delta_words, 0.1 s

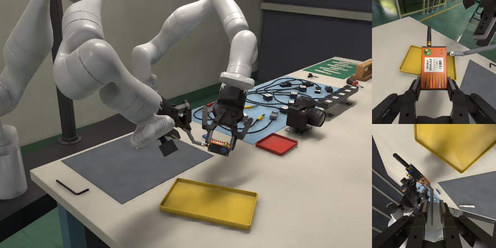R -9 347 751, 46 62 64, -82 57 4, 22. L 98 410 827, -26 61 -75, -96 -18 19, 49. Camera 520, 1 41 91, 100 -2 0

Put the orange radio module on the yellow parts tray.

R left 14 up 4 near 8 tipnear 3 cw 4 close 22 L left 4 tipaway 1 ccw 4 tipleft 2 close 9
